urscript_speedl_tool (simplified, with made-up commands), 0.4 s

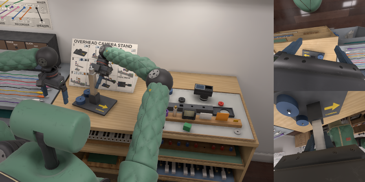R -228 838 1188, -32 68 -66, 90 0 -43, 30. L -362 729 935, 0 100 0, -89 0 45, 110. Base. Camera 966, 1 59 81, 100 -2 0

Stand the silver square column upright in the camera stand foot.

right: speedl(in_tool([0.001, 0.002, 0.003, 0.00, 0.01, 0.00]), a=5)
right: rq_move(151)
left: speedl(in_tool([0.000, 0.000, 0.000, 0.00, 0.00, 0.00]), a=5)
left: rq_move(0)
set_base([0.000, 0.000, 0.000])
